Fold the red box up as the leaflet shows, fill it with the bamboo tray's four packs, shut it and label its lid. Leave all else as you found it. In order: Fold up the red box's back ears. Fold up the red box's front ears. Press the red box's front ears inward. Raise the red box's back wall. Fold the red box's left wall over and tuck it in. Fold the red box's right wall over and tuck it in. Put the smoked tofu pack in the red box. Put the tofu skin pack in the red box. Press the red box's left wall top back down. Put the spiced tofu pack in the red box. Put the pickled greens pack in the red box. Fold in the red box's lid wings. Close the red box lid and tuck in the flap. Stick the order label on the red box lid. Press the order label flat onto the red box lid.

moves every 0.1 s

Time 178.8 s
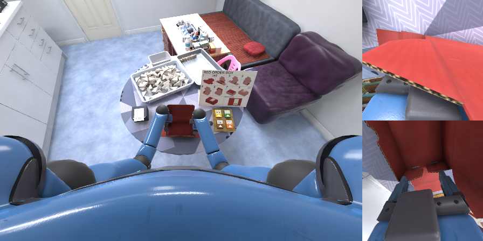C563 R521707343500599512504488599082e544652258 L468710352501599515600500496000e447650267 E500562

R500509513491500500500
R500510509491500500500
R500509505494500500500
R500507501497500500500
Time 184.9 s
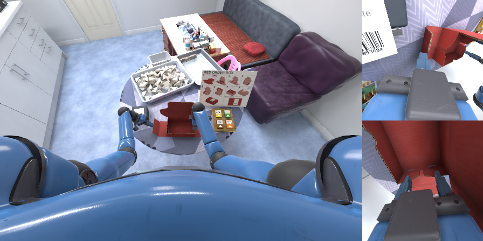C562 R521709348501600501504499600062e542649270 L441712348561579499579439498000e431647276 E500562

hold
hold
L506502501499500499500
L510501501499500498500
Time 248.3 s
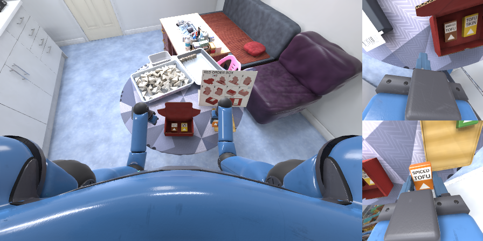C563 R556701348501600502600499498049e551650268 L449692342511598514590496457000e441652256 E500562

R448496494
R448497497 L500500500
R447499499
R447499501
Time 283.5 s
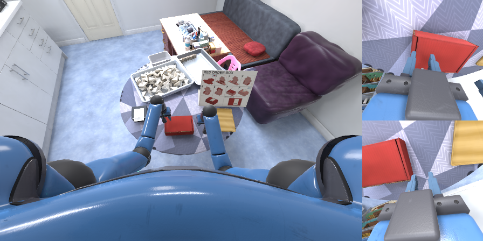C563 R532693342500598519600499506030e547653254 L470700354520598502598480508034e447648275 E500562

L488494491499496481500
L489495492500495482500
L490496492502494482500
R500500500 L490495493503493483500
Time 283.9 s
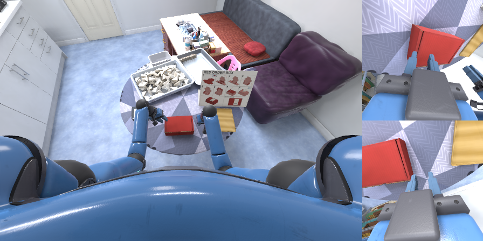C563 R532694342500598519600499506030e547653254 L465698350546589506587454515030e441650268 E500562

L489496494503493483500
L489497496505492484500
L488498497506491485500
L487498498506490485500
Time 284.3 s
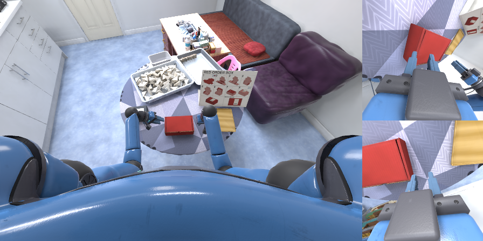C563 R532693342500598519600499506030e547653254 L460697349564574520571433521030e438652260 E500562

L486499499507489486500
L484500500507488487500
L483500500507488488500
L482500500508488488500
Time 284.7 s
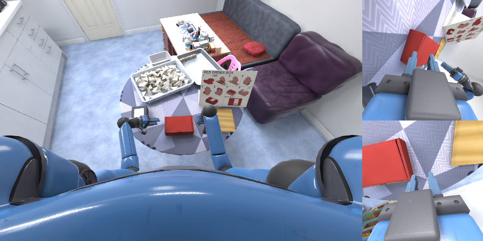C563 R532693342500598519600499506030e547653254 L452696349572557539552418524030e438653253 E500562

L480501500508487489500
L478502500508486490500
L477501500508485491500
L476502499508485491500
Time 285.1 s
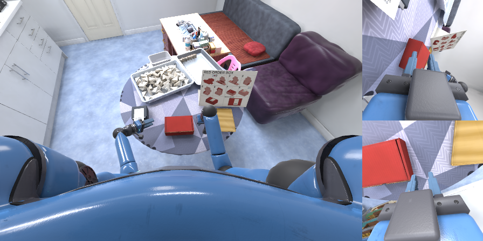C563 R532694342500598519600499506030e547653254 L442697349569540560533408522030e439653247 E500562

L474502498508485491500
L473502497508485492500
L472503496508484493500
L471504494508483494500
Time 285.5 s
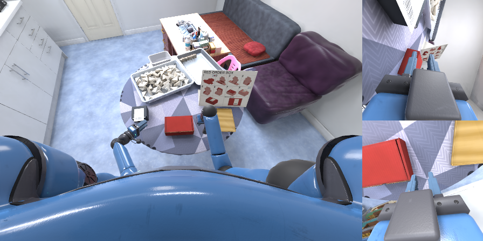C563 R532694342500598519600499506030e547653254 L430698347556523579517403517030e442653243 E500562

L470503493507483494500
L470503491507484494500
L469503490507483495500
L470505492506484495500
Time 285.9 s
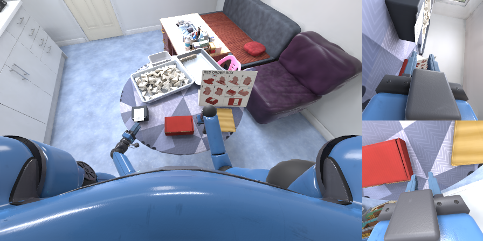C563 R532694342500598519600499506030e547653254 L416700343536510593505401509030e444653240 E500562

L479514506504489496500
L489522521502494498500
L496516518
L499506507
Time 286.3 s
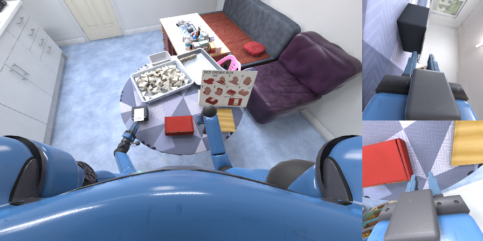C563 R532694342500598519600499506030e547653254 L412706349529506596501400506030e438653246 E500562

hold
hold
hold
hold
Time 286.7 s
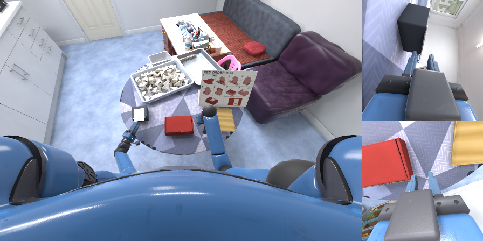C563 R532693342500598519600499506030e547653255 L412706349529507596502400506030e438653247 E500562

L502501508
L504502517
L505501520
L506501517
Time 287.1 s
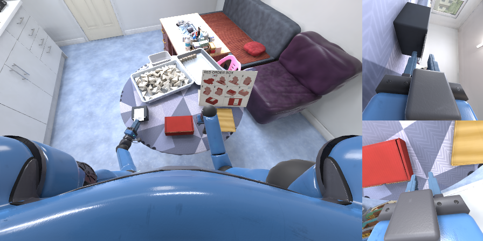C563 R532694342500598519600499506030e547653254 L414707356529507596502400507030e436653250 E500562

L504501510
L501500503
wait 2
L500500500500500500470
hold
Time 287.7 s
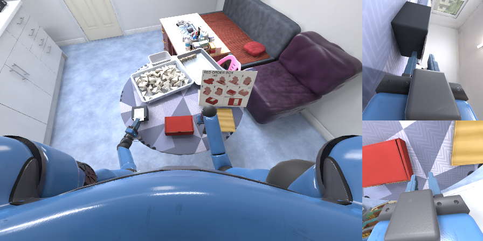C563 R532694342500598519600499506030e547653254 L414707358529507596502400507030e435653252 E500562

hold
hold
hold
hold
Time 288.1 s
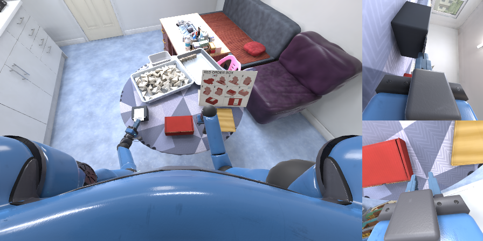C563 R532694342500598519600499506030e547653254 L414707358529506596501400506000e435653252 E500562

L500498499499500500500
L501490497493500500500
L501480494487500499500
L501472495484500498500
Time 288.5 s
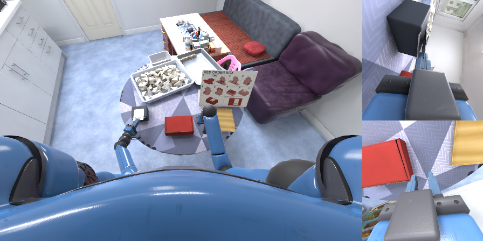C563 R532694342500598519600499506030e547653254 L415703356529516594500401517000e440653245 E500562

L500468501483500498500
L501467506482500498500
L503468510482500498500
L515474510483501497500
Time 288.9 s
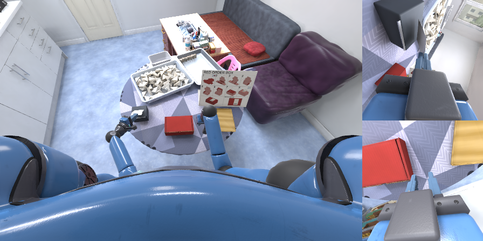C563 R532694342500598519600499506030e547653254 L416687359530542586497411545000e442653242 E500562

L536483507486501498500
L550489503489502499500
L554491500490502500500
L554492498491501501500
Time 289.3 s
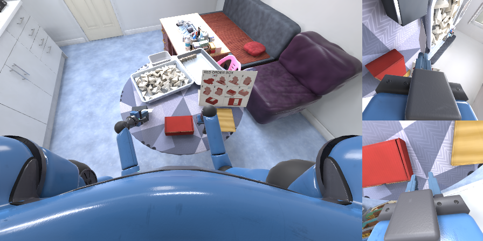C563 R532694342500598519600499506030e547653254 L437682361532556576498420560000e442653240 E500562

L553493496493501501500
L553494494495501501500
L553496492497501501500
L553497489
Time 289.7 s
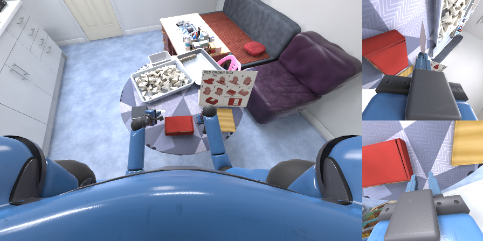C563 R532694342500598519600499506030e547653254 L461680357531562572500424565000e441653236 E500562

L553499486501501500500
L552501484503502500500
L551502483504502499500
L550503480505503497500
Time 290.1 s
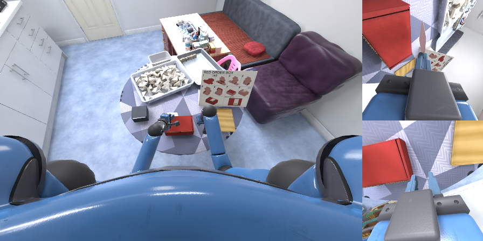C563 R532694342500598519600499506030e547653254 L484680350532558574501421561000e437653232 E500562

L550504478506504495500
L538503481505503496500
L518502490
L504501498501501499500
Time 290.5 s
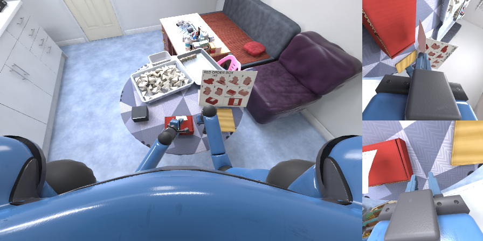C563 R532694342500598519600499506030e547653254 L497681344537552577500418557000e433652231 E500562

hold
hold
R486500508497500500500 L499512502501500500500
R472500516494500500500 L500522504503500500500
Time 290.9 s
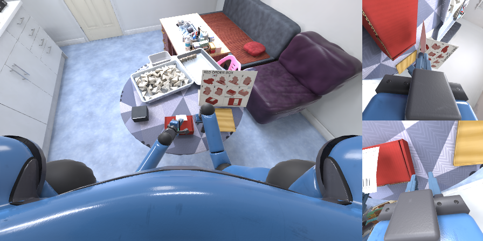C563 R528694345500599516600499506030e546652257 L496685345537551577500417555000e433652231 E500562

R467501521493500499500 L500522504
R468502522494500499500 L499517502501500500500
R470503523494500500500 L500516495501500500500
R471504523494500500500 L501518488502500500500
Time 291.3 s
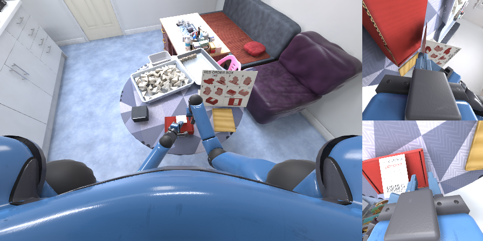C563 R514695354501600506600499506030e539648273 L497693344537549579500415553000e434652230 E500562

R469505519495500500500 L501520487503500500500
R467507514497500500500 L501522489
R465509508 L500521492
R466509504500500501500 L500518494
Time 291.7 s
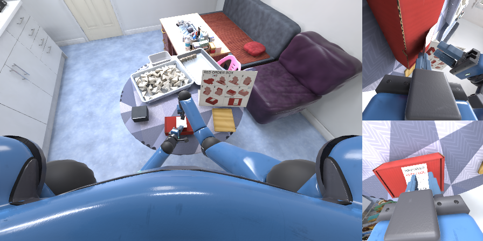C563 R499699360501600502600498506030e531641285 L497702340537547580500414551000e432652229 E500562

R479506501 L500511497
hold
R500499499500500500500
hold
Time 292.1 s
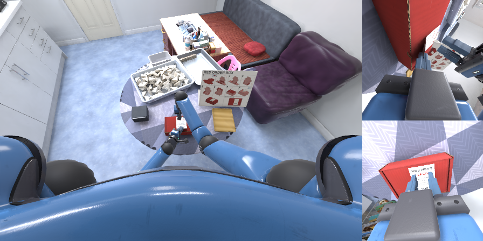C563 R496700360501600501600499506030e529640287 L497704339537547580500414551000e432652230 E500562

R500502500
R500511500
R500520500
R500518500
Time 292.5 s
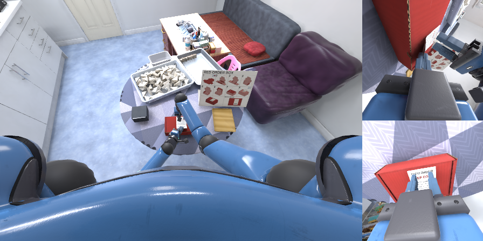C563 R496705360501600501600499506030e529640287 L497704339538547580500414551000e432652230 E500562

R500512500
R500508500
R500506500
hold
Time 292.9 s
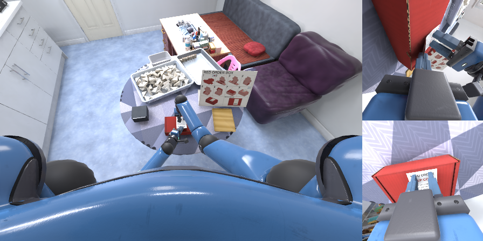C563 R496708361501600502600499506030e529639288 L497704340538547580499414551000e432652230 E500562

hold
L501501499500500501514
L501501499500500501512
hold
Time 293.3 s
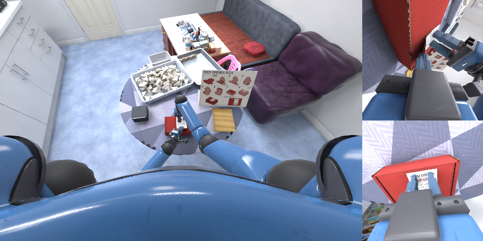C563 R496708361501600502600499506029e529639288 L497704340537547580499414551000e432652230 E500562

L500500500
L500500500
hold
L499499499
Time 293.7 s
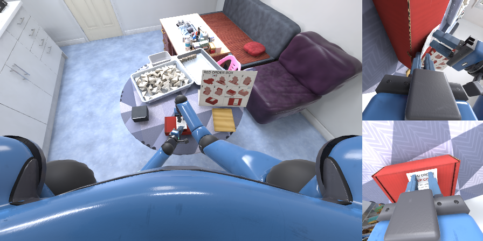C563 R496708361500600502600499506030e529639288 L497704340537547580500414551012e432652230 E500562

L494493489
L489485478
L487480474
L488480476
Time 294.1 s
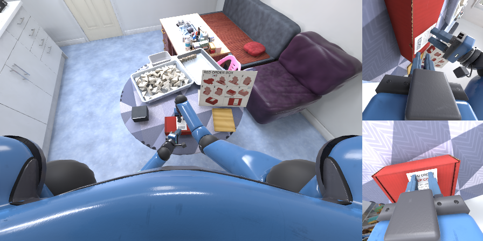C563 R496708361501600502600499506030e529639288 L492697330537547580500414551012e425649223 E500562

L493488487
hold
L501500501
hold
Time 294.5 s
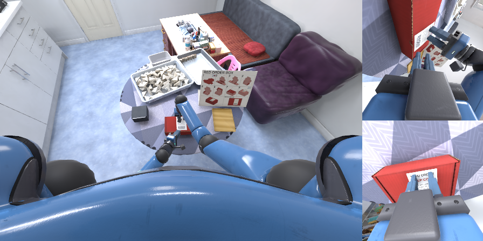C563 R496708361500600502600499506030e528639288 L491695328537547580500414551012e422648219 E500562

hold
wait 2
L500501502
hold
hold
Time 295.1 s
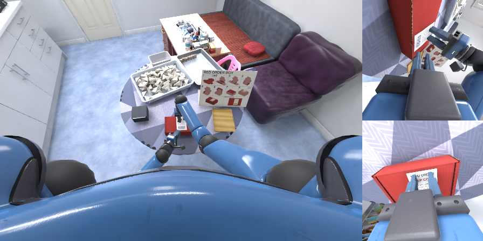C563 R496708361500600502600499506030e529639288 L491695328537547580500414551012e422648219 E500562

hold
R501500499 L485497502500500500540
R501495498 L470493504500500500540
R500491496 L465491504500500500540
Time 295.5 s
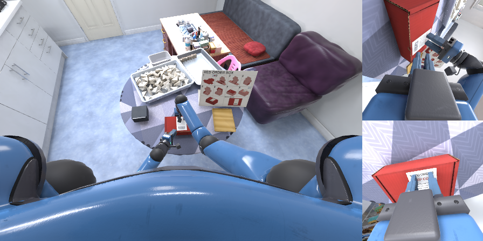C563 R496707359501600501600499506030e529640286 L483693328537547580500414551012e424647214 E500562

R500492486 L465490503500500500540
R502496477 L465490502500500500540
R503500476 L464490503500500500540
R502505484 L459489504500500501540
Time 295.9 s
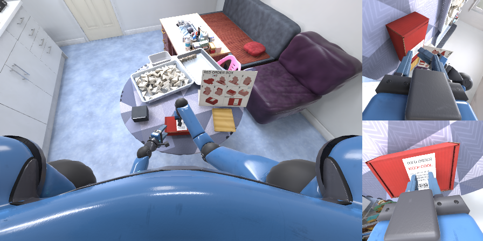C563 R496705352501600502600499506030e531644280 L469689330537548580499414552052e436645206 E500562

R500510493 L460489504501500501500
R500511498 L477493503501500500500
R500508500 L493498502
hold
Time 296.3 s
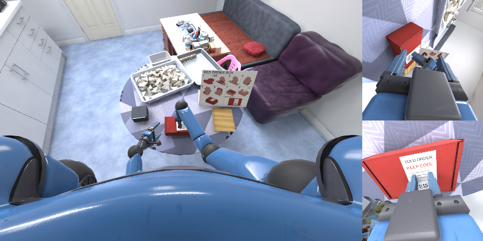C563 R496708350501600502600499506030e532645278 L458686331538547580500414551081e446645206 E500562

R500502500
R500495499
R500490494
R501491480
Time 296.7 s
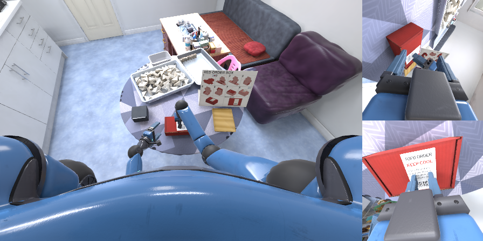C563 R496706348501600502600499506030e532645276 L458686331537547580500414551080e446645205 E500562

R502497470
R502504478
R501509490
R500510498
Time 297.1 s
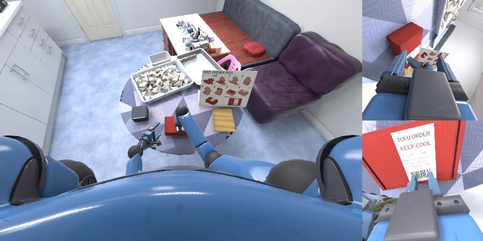C563 R497708340501600502600499506030e535648270 L458686331537547580500414551080e445645206 E500562

R500508501
R500504501
hold
hold
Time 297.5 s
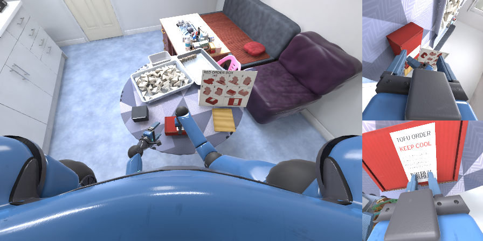C563 R497709341501600502600499506030e535648270 L458686331537547580500414551080e446645206 E500562

hold
R508486501500500500540
R517471501502500500540
R530472502504500500540
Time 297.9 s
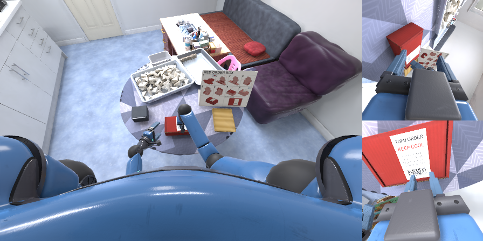C563 R502701340500600504600500506042e537649267 L458686331537547580500414551080e446645205 E500562

R542482502506500500540
R548488502507500500531
R548490502507500500500
R547490503506500500500
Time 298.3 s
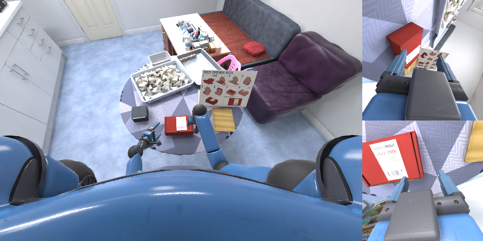C563 R522696342499599514600500506080e544652259 L458686331537547580500414551080e445645206 E500562

R544491503506500500500
R527494502
R509498500
hold
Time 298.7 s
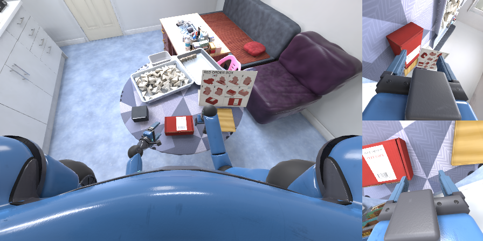C563 R532694342499598518600500506080e547653255 L458686331537547580500414551080e445645206 E500562

hold
hold
hold
hold
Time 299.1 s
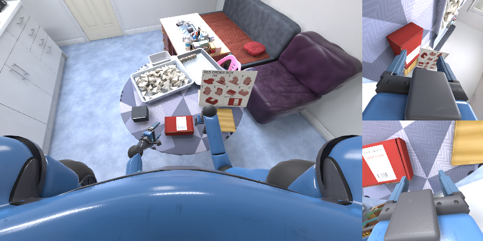C563 R532694342500598518600499506080e547653255 L458686331537547580500414551080e446645206 E500562

hold
hold
hold
hold
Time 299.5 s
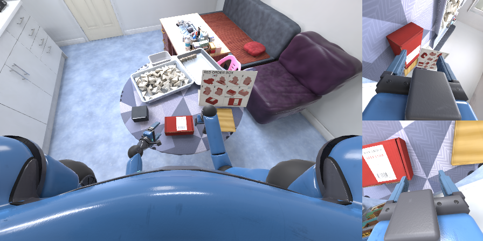C563 R532694342500598518600499506080e547653255 L458686331537547580500414551080e446645206 E500562

done
